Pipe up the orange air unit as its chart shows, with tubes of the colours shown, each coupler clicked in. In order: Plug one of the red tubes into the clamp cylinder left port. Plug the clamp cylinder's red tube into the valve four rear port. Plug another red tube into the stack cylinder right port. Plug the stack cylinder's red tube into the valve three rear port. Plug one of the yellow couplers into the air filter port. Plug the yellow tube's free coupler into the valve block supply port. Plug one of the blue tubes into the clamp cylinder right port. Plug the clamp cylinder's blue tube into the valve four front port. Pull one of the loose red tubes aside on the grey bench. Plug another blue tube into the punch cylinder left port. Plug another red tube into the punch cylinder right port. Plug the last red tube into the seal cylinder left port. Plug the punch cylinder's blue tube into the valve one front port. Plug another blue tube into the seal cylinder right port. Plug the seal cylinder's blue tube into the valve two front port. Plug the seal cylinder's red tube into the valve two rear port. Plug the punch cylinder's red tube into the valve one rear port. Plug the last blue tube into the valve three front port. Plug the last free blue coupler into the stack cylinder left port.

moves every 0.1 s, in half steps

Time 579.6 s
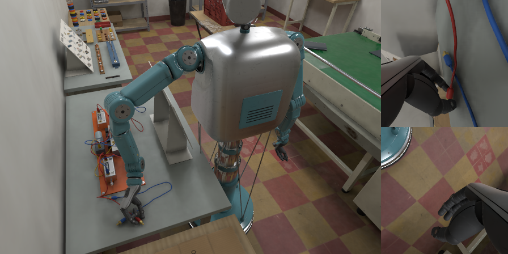C542 R649809516545570444484567572025t515527624i521567625m504567626e625689508 L444748381549573453562509578008t513471624i516438626m506456574e431643432

Lt502495500i501507500
Lt503494500i500507500
Lt504494500i501508499
Lt504498500
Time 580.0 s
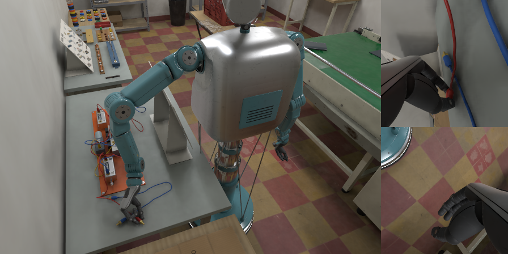C542 R649809516545570444484567572025t515527624i521567625m504567626e625689508 L443748381549573453562509578003t512468625i516442627m506456574e431643432

L502508500t504493498i502509497m500500499
L502506500t505487496i503515495m500500497
L502500502t505482494i503518493
L502492502m500500497
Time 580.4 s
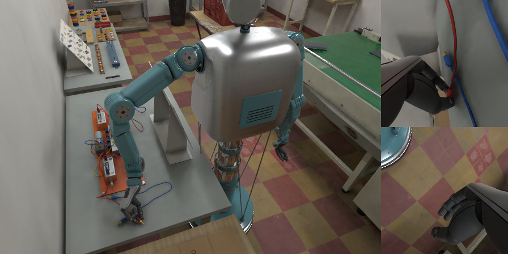C542 R649809516545570445484567572025t515527624i521567625m504567626e625689508 L444748381549573453562509578001t513466624i516444626m506456571e431643432

L502476500i503519493m500500497
L500458500t503488497i503514495m500500497
L500446500t502492498i502510497m500500497
L500444500m500500497
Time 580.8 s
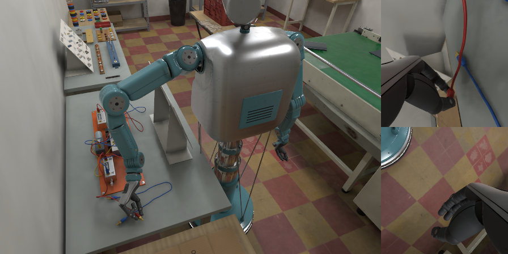C542 R649809516545570445484567572025t515527624i521567625m504567626e625689508 L443739381549573453562509578002t513467625i517444626m506456568e427636434

L500452498t502491498i501509497m500500497
L502466500m500500497
L502482500
L500494500m500499498
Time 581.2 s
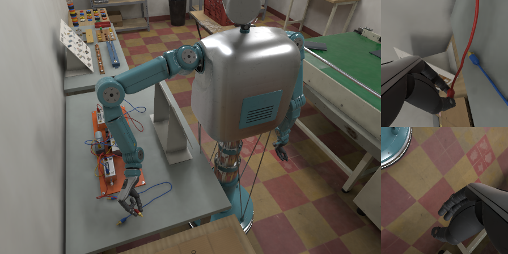C542 R649809516545570445484567572025t515527624i521567625m504567626e625689508 L444733381549573453562509578003t513468625i517444626m506456564e424630437

Lt502490497
hold
hold
hold
